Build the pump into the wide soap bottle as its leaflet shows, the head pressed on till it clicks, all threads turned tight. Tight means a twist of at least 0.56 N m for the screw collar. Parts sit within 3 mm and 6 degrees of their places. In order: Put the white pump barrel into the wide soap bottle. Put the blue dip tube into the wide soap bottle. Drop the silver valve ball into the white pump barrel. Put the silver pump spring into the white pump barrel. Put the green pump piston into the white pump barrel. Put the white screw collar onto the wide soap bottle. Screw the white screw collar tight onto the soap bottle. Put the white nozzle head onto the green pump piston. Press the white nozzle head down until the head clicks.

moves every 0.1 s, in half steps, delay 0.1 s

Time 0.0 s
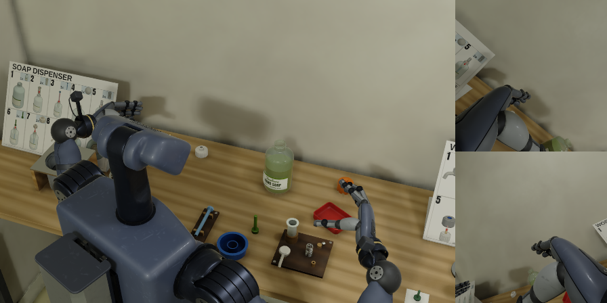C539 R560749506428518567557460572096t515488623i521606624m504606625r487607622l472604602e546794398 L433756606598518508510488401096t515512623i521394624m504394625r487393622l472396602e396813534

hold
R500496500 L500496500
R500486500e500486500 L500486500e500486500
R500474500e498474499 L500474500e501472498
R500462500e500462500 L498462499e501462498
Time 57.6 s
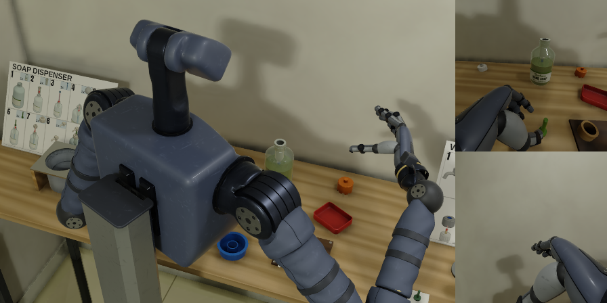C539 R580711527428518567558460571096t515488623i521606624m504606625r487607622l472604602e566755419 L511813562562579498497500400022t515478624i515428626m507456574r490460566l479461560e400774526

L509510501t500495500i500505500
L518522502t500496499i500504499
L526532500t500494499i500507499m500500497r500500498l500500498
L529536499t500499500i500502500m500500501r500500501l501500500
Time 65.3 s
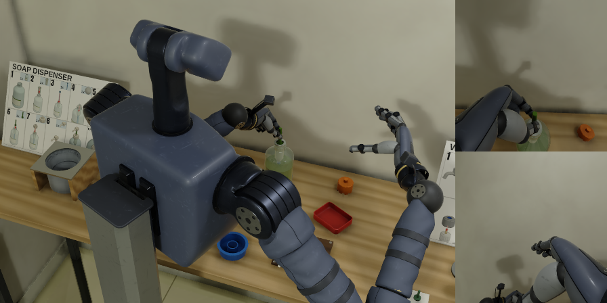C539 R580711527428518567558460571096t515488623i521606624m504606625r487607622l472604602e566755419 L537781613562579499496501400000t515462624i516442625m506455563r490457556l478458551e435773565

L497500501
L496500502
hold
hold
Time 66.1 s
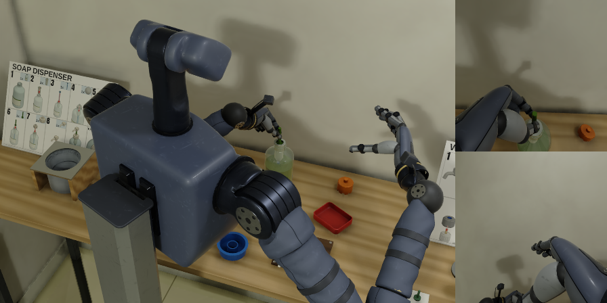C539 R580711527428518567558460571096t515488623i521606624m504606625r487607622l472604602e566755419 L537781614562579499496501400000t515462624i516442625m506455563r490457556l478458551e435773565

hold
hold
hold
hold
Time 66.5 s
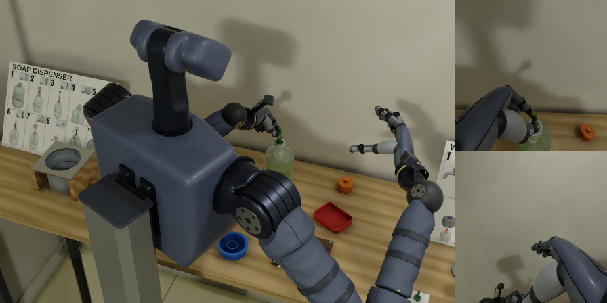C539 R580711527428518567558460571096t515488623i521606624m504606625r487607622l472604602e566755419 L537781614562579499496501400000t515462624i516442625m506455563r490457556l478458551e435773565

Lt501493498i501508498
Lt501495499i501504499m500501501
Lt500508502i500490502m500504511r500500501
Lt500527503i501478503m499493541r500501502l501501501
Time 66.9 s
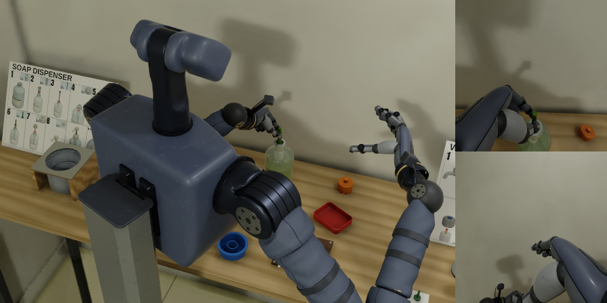C539 R580711527428518567558460571096t515488623i521606624m504606625r487607622l472604602e566755419 L537781614562579499496501400000t515463624i516442625m506455563r490457556l478458551e435773565

Lt499535502i503460500m498457558r500502506l500501501
Lt500538498i506466498m499442547r500502508l500501504
Lt500526496i506479497m501453520r500501504l501502507
Li504490497m502478502r500500502
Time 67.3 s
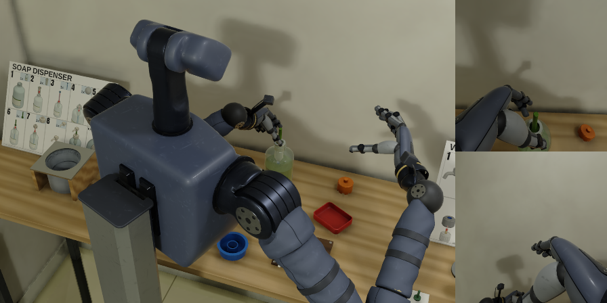C539 R580711527428518567558460571096t515488623i521606624m504606625r487607622l472604602e566755419 L537781614562579499496501400070t515497627i519404627m504421623r490459562l478459553e435773565

Lt500506498m501488499r500500502
Li501497499l500500502
Lm500495500
Rt500499500i500502500 Lr500501501
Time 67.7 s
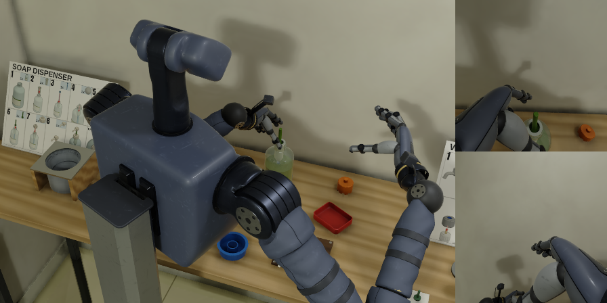C539 R580711527428518567558460571096t515488623i521606624m504606625r487607622l472604602e566755419 L537781614562579499496501400096t515512623i523397625m506395625r490459565l479461559e435773565

Rt500493497i500508496m500504498r500502499
Rt500485492i500519489m500513492r500509495l500505497
Rt501481488i500521486m500519487r500517489l499512491
Rt498484488i500518486m500518486r500518487l499515488
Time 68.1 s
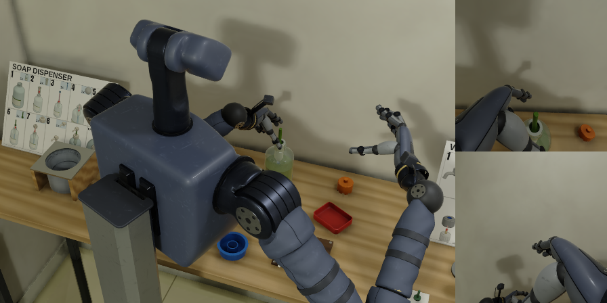C539 R580711527428518567558460571096t515481620i521612622m504611622r487610620l472605602e566755419 L537781614562579499496501400096t515512623i524395624m506393625r490460566l479461560e435773565

Rt499490491i500507492m500512491r500511491l498514486
Rt500495494i500504495m500506495r500508493
Rt501498497l499506493
Rl499504496
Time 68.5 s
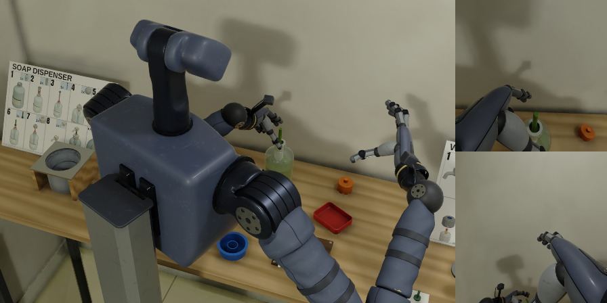C539 R580711527428518567558460571096t514464607i521629608m504630609r487628607l471620589e566755419 L537781614562579499496501400096t515512623i524395624m506393625r490460566l479461560e435773565

Rl499504496
hold
hold
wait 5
R495512509497502501500t500504505i500494505m500495505r500495504l502495506 L490488501t500490502i500505501m500505500
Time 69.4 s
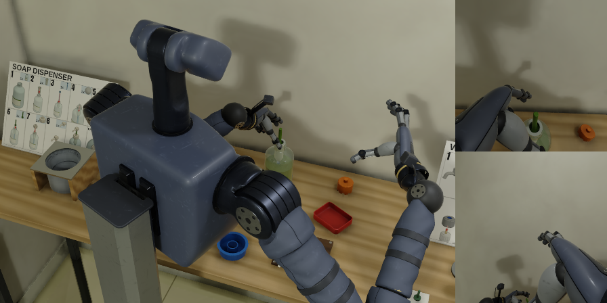C539 R580711527428518567558460571096t515464606i521630607m504631608r487630605l470624585e566755419 L537781614562579499496501400096t515512623i524395624m506393625r490460566l479461560e435773565

R489528521496504502500t500512510i500487510m500488510r500488510 L478474501502500501500t500483502i500512501m500512500
R479548538493506503500m500488509l501495505 L460458504i500511500m500512500e471490520
R472566553491510504500t500506505i500498501m500499500r500495504l501497503 L444456510501504506500t500489500i500507499m500512500
R469576561489512503500t500513506i500494502m500497500r500497502l500496503 L435492528503510511500t500498499i500508499m500512500
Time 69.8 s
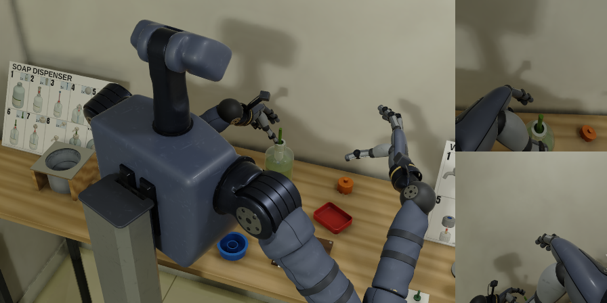C539 R578717532430519569560463571096t515473614i521619616m504621617r487621613l471618591e565756420 L532775614561579499497502400077t515497625i523407626m506404625r490460566l479461560e431772567

R468580563489512503500t500498498i500498501m500498502 L433534543505516519500t500496500i500505500m500505500
R468580563488512504500t500497498 L434556553507518523500t500497500i500505500m500505500
R470580564488512504500t500497499i500501501 L434560553507518523500t500496500i500501500m500501500
R471580562489512503500t500513505i500495503m500496501 L435560552507518523500t500493499i500502500m500503499r500499498l500500498
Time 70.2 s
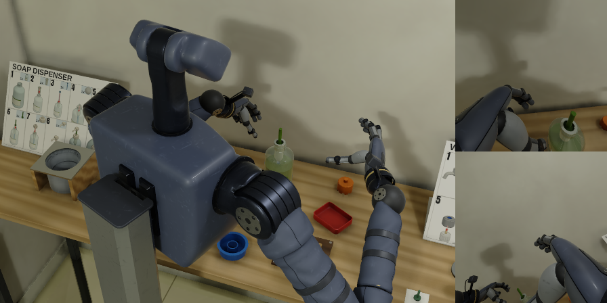C539 R571734546435522573567471568096t515476616i521616617m504619618r487618615l472612597e563759423 L518780622550586497486504401064t515492625i523413625m506414625r490460566l479461560e418767573

R469580561489512503500t500501500i500500501m500499500 L435560552506518525500t500499500m500501500r500499500l500500499
R469582561488512504500t500497499i500501499 L435562552506518525500t500502500r500500501l501500500
R468580563488512504500 L435560552507518523500l500500501e461464525
R470580564486512503500m500501500 L435560552507518523500
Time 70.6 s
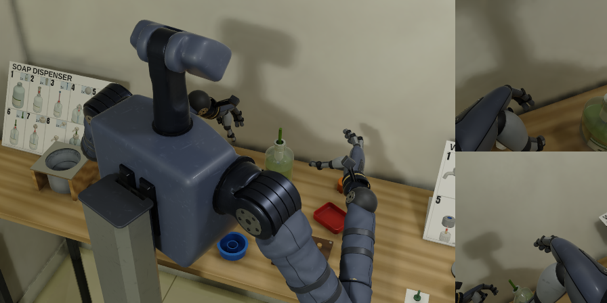C539 R565752559441527576573479565096t515479618i521616618m504617619r487618615l472612597e557767432 L503793633533594495472505404059t515489624i523415625m506416625r490459565l479461559e407760577

R470580564486512503500 L435560552507518523500
R468580563489512503500 L436562550507518523500
R468582563489512503500 L437560548507518523500
R469582561488512504500e442518560 L441556546506516520500
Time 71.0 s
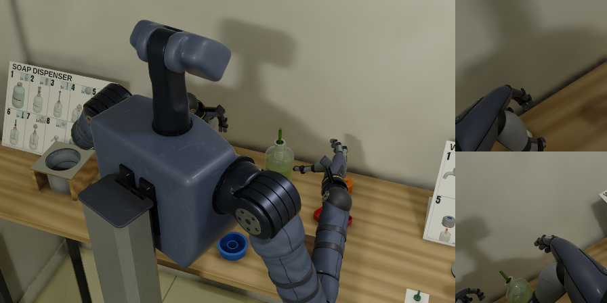C539 R558770574446532578579486560096t515476617i521617617m504618619r487618615l472612597e542777446 L488807645516599496458503409060t515491624i523415625m506416625r490460566l478461560e402753582

R468580563488512504500e446512561 L449548541507514519500
R471580562488512504500e437508567 L463536529505510515500
R471578562488512504500 L478522517502506508500
R471574558489512503500e447498563 L489508507
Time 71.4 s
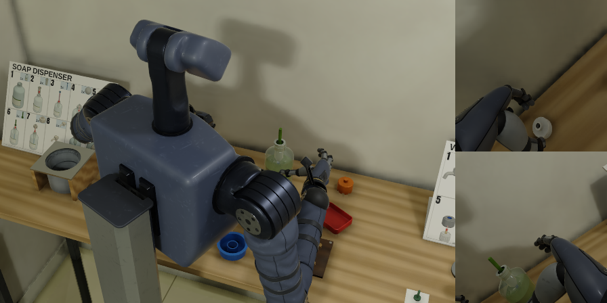C539 R551787588452537580584494554096t515476617i521617617m504618619r487618615l472612597e530780460 L477818653502600499448500415060t515491624i523415625m506416625r490460566l478461560e401751585

R474564550490510501500e469494554
R482546536492506502500e486494538 L500500500502500501500
R489528521494504501500e494496525
R497512508e496498510
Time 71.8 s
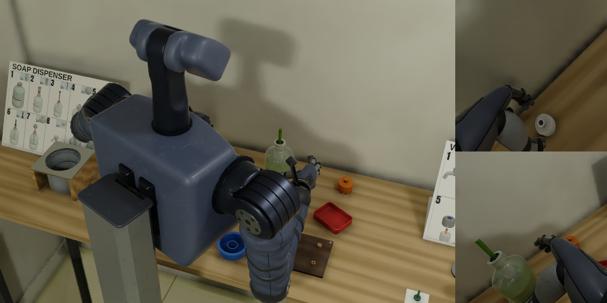C539 R546801598456541580587500548096t515476617i521617617m504618619r487618615l472612597e523779472 L475819655500600500447500415060t515491624i523415625m506416625r490460566l478461560e402750585

R500504500e498500503
Re498500499
R500500500
hold
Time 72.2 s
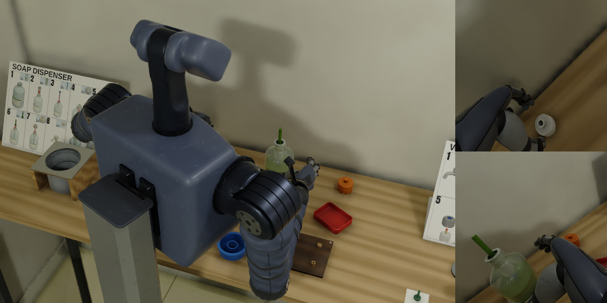C539 R546803600457542580588500548096t515476617i521617617m504618619r487618615l472612597e522778473 L475819655500600500447500415060t515491624i523415625m506416625r490460566l478461560e402750585

hold
Re519500493
Re537500490
Re544498490
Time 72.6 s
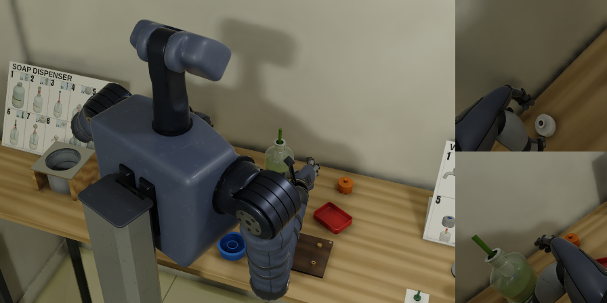C539 R546803600457543580588500548096t515476617i521617617m504618619r487618615l472612597e524778473 L475819655500600500447500415060t515491624i523415625m506416625r490460566l478461560e402750585

Re543494491
Re545492492
Re544492494
Re545492495
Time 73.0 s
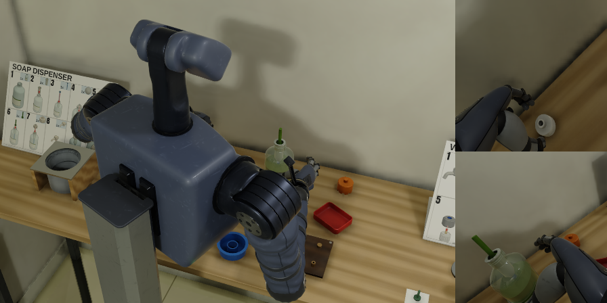C539 R546803600457542580588500547096t515476617i521617617m504618619r487618615l472612597e533777471 L475819655500600500447500415060t515491624i523415625m506416625r490460566l478461560e402750585

Re546488498
Re545486500
Re547484501
Re550480503
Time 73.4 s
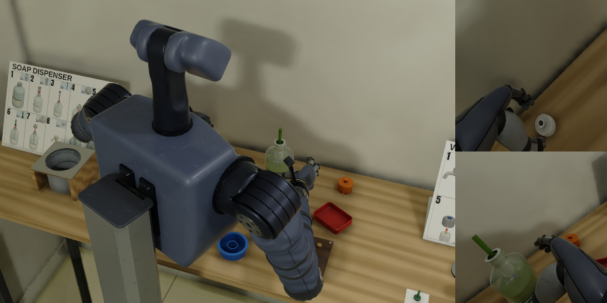C539 R546803600457542580588500547096t515476617i521617617m504618619r487618615l472612597e542775470 L475819655500600500447500415060t515491624i523415625m506416625r490460566l478461560e402750585

Re551476505
R500500500e549474509
R496506507e528484515 L501510498
R491510518e498496522 L501524498
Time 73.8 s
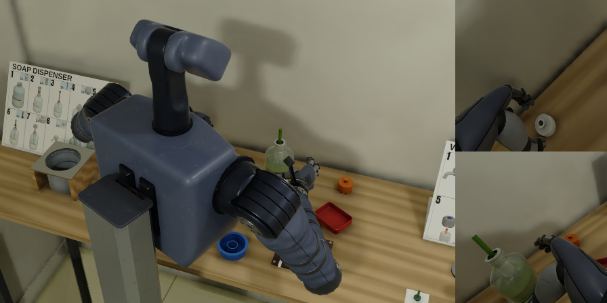C539 R546803600457542580588500547096t515476617i521617617m504618619r487618615l472612597e553770471 L475819655500600500447500415060t515491624i523415625m506416625r490460566l478461560e402750585

R483516532e475504534 L499538497
R478520543e461504544 L498546499
R475524548e452502551 L499540502
R476524546500502500500e448500550 L502526501500500500500
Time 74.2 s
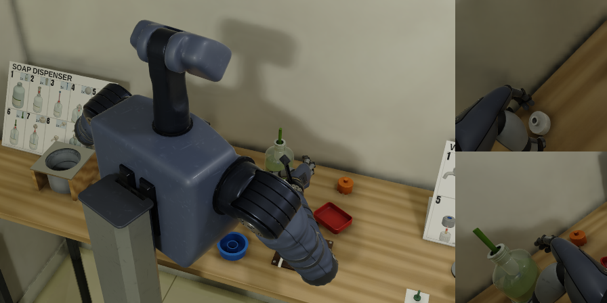C539 R543807606457542580588500548096t515476617i521617617m504618619r487618615l472612597e549770478 L475826654500600500447500415060t515491624i523415625m506416625r490460566l478461560e404753584

R481520535e458498542 L500512500
R488514523e473496528
R495506511
R498502503 L501500498
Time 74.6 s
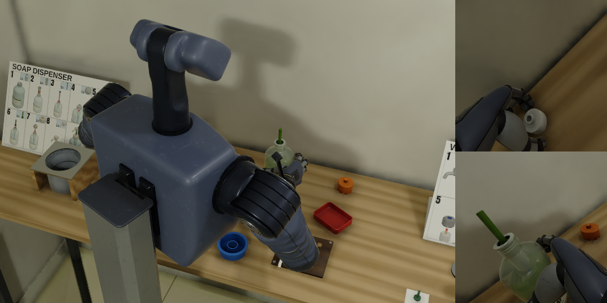C539 R538811614457542580588500547096t515476617i521617617m504618619r487618615l472612597e540770488 L475830654500600500447500415060t515491624i523415625m506416625r490460566l478461560e406754583

hold
hold
Rt500501501i500500501m500498502r500498502l500497502 Lt500497500i500502500m500503500
Rt500506503i500497502m500495503r500495503l500490507 Lt500495500i500505500m500505500
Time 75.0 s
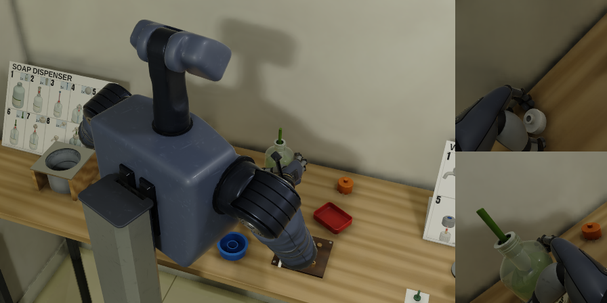C539 R538811615458542580588500547096t515476617i521617617m504618619r487618615l472612597e539770488 L475830654500600500447500415060t515491624i523415625m506416625r490460566l478461560e406755583

Ri500496503m500495503r500495503 Lt500495500m500505500
Ri500495503m500494503r500494503l499495503 Lt500495500i500505500m500505500
Ri500496503m500495503r500495503l500496502 Lt500496500i500505500m500505500
Rt500503502i500495503m500495503r500496503 Lt500496500i500505500m500505500
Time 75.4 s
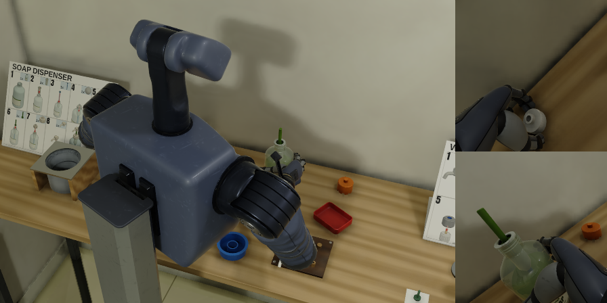C539 R538811615458542580588500547096t515482620i521612620m504611623r488611619l472601604e539770488 L475830654500600500447500415048t515485624i523421625m506422626r490460566l478461560e406755583

Rt500504502i500494503m500495502r500496502l500501499 Lt500496500i500505500m500505500
Rt500505502i500493503m500495501r500494501 Lt500496500i500505500m500505500
Rt500505502i500499500m500495500r500494500l500503499 Lt499500500i500505500m500501500
Rm500494500r500495500l500503499 Lt500501500i500502500
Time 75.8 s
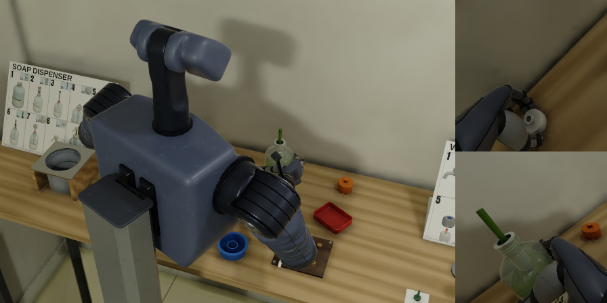C539 R538811615458542580588500547096t515487622i521606624m504605625r488604622l472601604e539770488 L476830654500600500447500415040t515482625i523427626m506427626r490460566l478461560e406755583

Rt500503501i500502499m500494500r500495500 Lt501490498i500503499m500505498r500500499l501500499
Rt500498499m500494500r500495500l500499501 Lt502478496i499508498m500510497r500500497l501500497
Ri500501499m500494500r500495500l500497502 Lt502478495i499509498m500510497
Rt500501501m500499501r500499500l500496502 Li499510498m500511497r500500497l501500497
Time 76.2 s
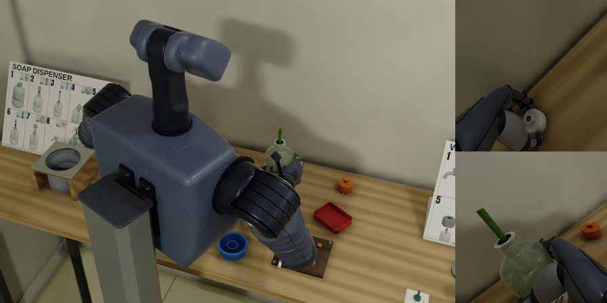C539 R538811615458542580588500547096t515488623i521608623m504598625r488599621l472602603e539770488 L475830654500600500447500415037t515480624i524428625m506428625r490460564l479461558e406755583

Rt500517504i500496502m500497501r500498500l500496502 Lr500500497l500500498
Rt501528504i500490503m500495500 Lr500500497l500500498
Rt501536502i500485504m500491499r500496501 Lr500500497l500500498
Rt501532501
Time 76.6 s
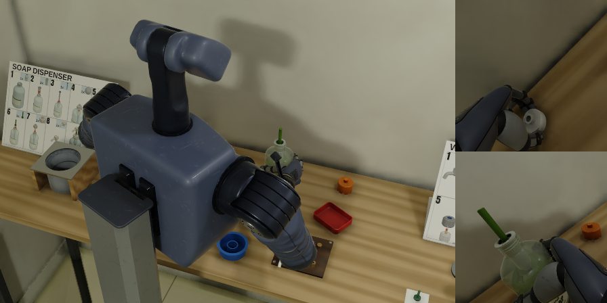C539 R538811614457542580588500547089t515497625i521604624m504598625r488599621l472596606e539770488 L475830654500600500447500415037t515480624i524428625m506428625r491460561l479461555e406755583

Rt501532499i500486504m500487500l500499500 Lr500499497l500499498
Rr500495501
Ri500485504
L500498500r499499498l500499498
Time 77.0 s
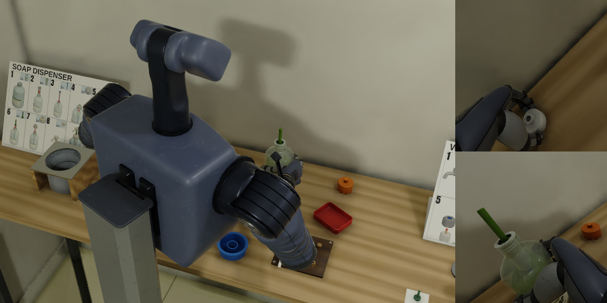C539 R538811615458542580588500547088t515497624i521603625m504596626r488598622l473593608e539770488 L475830654500600500447500415037t515480624i524428625m506428625r491459558l479460553e406755583

L500486500
L500470500
L500450496r500498499l500499500
L502430489
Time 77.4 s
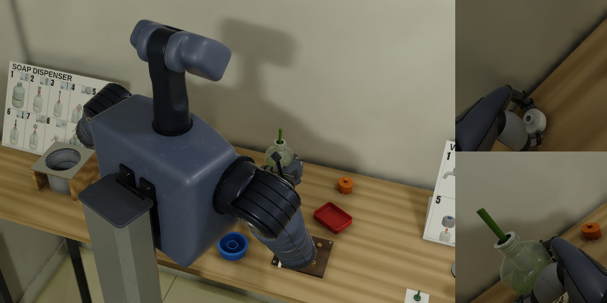C539 R538811615458542580588500547088t515497624i521603625m504596626r488598622l473593608e539770488 L476826654500600500447500415037t515480624i524428625m506428625r490458556l478459551e405754584

L511418471t501479495m500512496
L523414448t502476494i499512497m500513496
L528414435t502473493i498513497m500515495
L530416432t502472492i498514497
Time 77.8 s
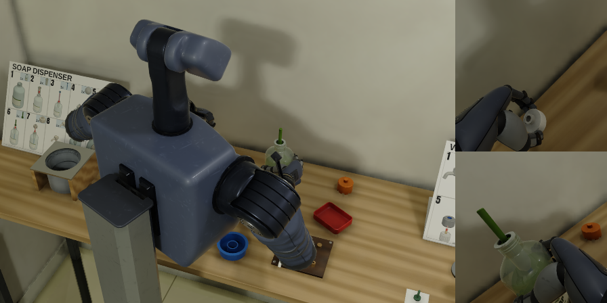C539 R538811615458542580588500547088t515497624i521603625m504596626r488598622l473593608e539770488 L479808646500600501447501415037t515480624i524429625m506428625r490457556l478458551e398749584

L536424426e494488506
L546434422
L560454422
L574472421
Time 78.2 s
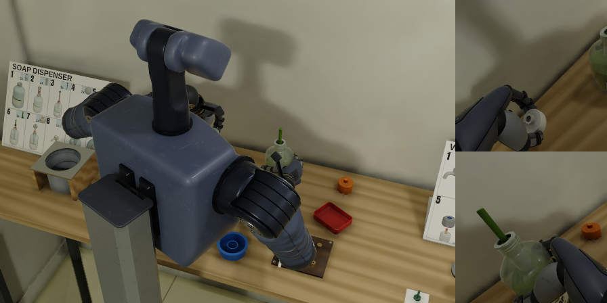C539 R538811615458542580588500547088t515497624i521603625m504596626r488598622l473593608e539770488 L487792631500600501447501415036t515480624i524429625m507428625r490457556l478458551e396747585

L585474430
L590464442
L592454458
L593446471
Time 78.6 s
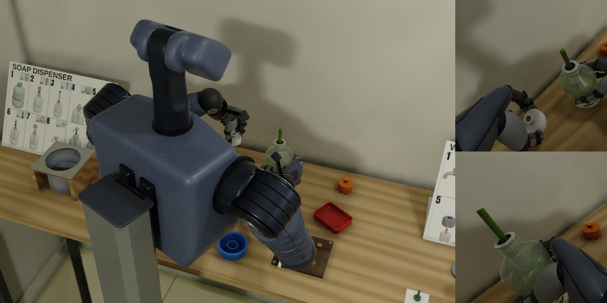C539 R538811615458542580588500547088t515497624i521603625m504596626r488598622l473593608e539770488 L506786617500600500447500415036t515480624i524429625m507428625r490457556l478458551e412755585

L596442482t503473493i499513497
L596442489t502480496i499509498m499511497
L591446497e603478516
L583452502e592472515
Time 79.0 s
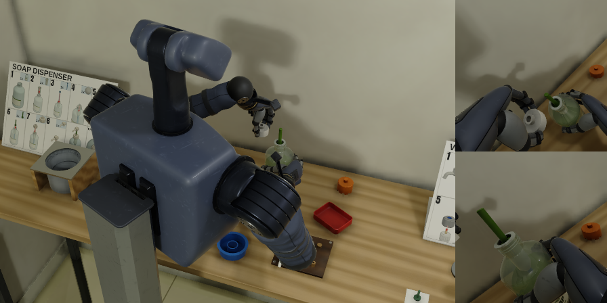C539 R538811615458542580588500547088t515497624i521603625m504596626r488598622l473593608e539770488 L527774613500600500447500415037t515480624i524429625m506428625r490457556l478458551e436756588

L563464501
L540476499
L519488500
hold
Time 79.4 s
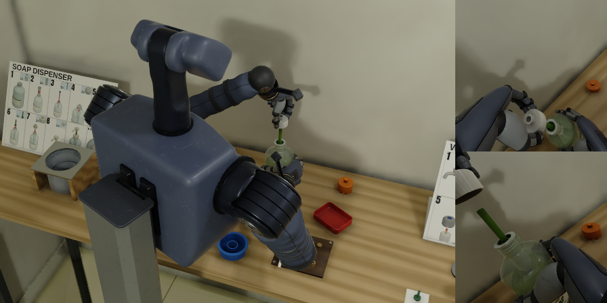C539 R538811615458542580588500547088t515497624i521603625m504596626r488598622l473593608e539770488 L539767613500600500447500415037t515480625i524429625m506429625r490457556l478458551e451752590

hold
L497512501
L497528501
L497538501
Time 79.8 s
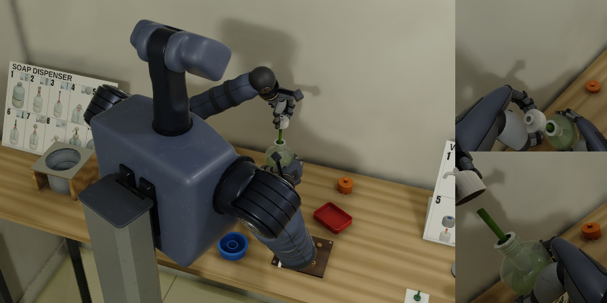C539 R538811615458542580588500547088t515497624i521603625m504596626r488598622l473593608e539770488 L539768614500600500447500415037t515480625i524429625m506429625r490457556l478458551e452752589

L497538501
L497532501
L498526499
L501528498
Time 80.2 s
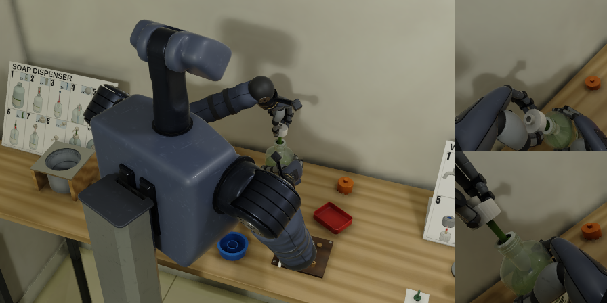C539 R538811615458542580588500547088t515497624i521603625m504596626r488598622l473593608e539770488 L538776614500600500447500415037t515480625i524429625m506429625r490457556l478458551e449755587

L501536498
L499534497
L501526498
L501518498
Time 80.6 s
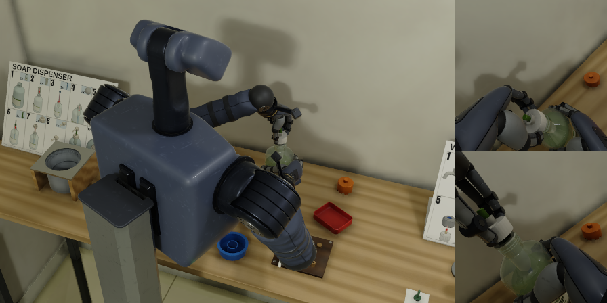C539 R538811615458542580588500547088t515497624i521603625m504596626r488598622l473594608e539770488 L539783614500600500447500415037t515480625i524429625m506429625r490457556l478458551e448757586

L501514498
L501512498
L500512500
hold
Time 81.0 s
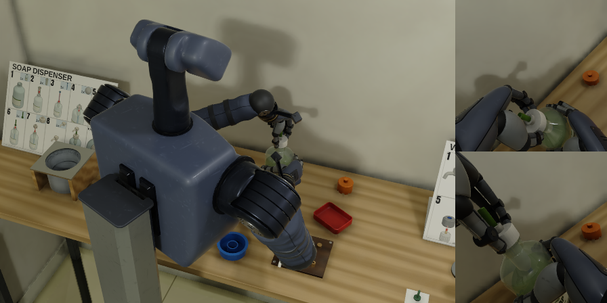C539 R538811615458542580588500547088t515497624i521603625m504596626r488598622l473594608e539770488 L539786613500600500447500415037t515480625i524429625m506429625r490457556l478458551e448758585

hold
L498500499
hold
hold
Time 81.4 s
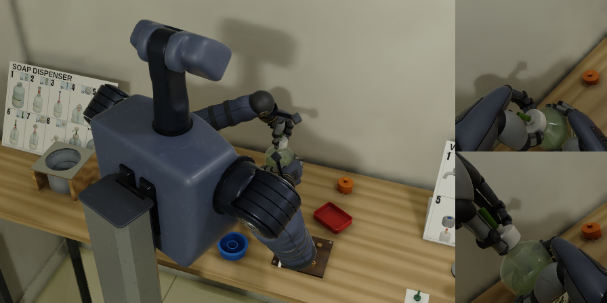C539 R538811615458542580588500547088t515497624i521603625m504596626r488598622l473594607e539770488 L539787613500600500447500415037t516480625i524429625m506428625r490457556l478458551e447758584

hold
L500500500500526500500t501482496i499508498m500509497
L500502500500558500500t501484496
L498502499500582500500t501482496
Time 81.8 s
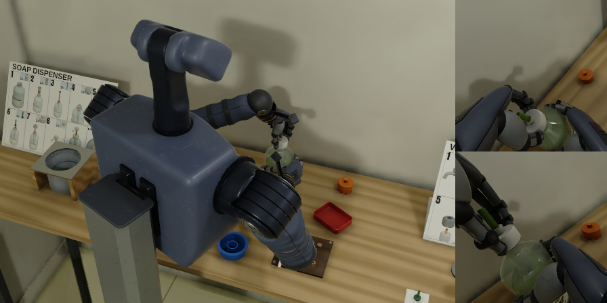C539 R538811615458542580588500547088t515497624i521603625m504596626r488598622l473594607e539770488 L539787613500600500436500423037t516480625i524429625m506428625r490457556l478458551e446758585

L499500497500598500500t500481496
L499500497498604499500
L501500498498602499500e493448542
L501500498498600499500e511434547
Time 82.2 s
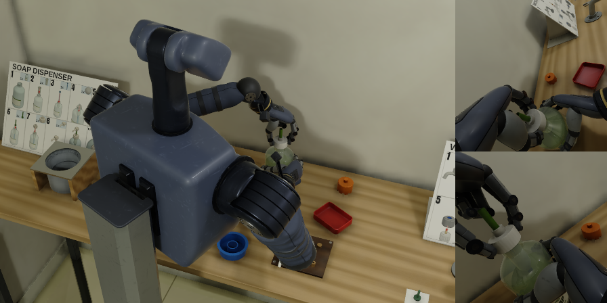C539 R538811615458542580588500547088t515497624i521603625m504596626r488598622l473594607e539770488 L539787613499600500401499484037t516480624i524428625m506428625r490457556l478458551e439750593

L501500498498598499500e535440535
L500500500498600499500
L501500498498606499500
L502500497498608499500
